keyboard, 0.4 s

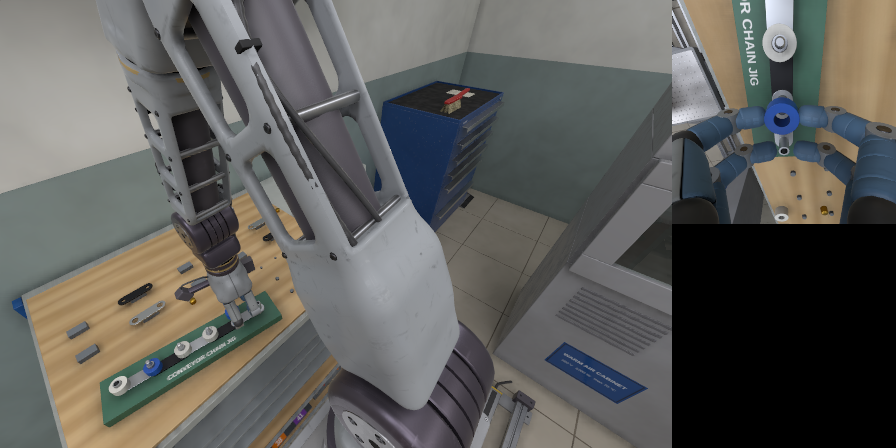R -211 534 339, 0 100 1, -61 -1 79, 25, tips 18 -22 131, 18 19 131, -18 16 130, -18 -15 130. Base. Camera 604, 0 65 76, 100 0 0

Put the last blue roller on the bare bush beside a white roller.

> f16 x15 thumb 0 2 0 index 0 -3 -1 middle 0 -3 0 ring 0 2 0
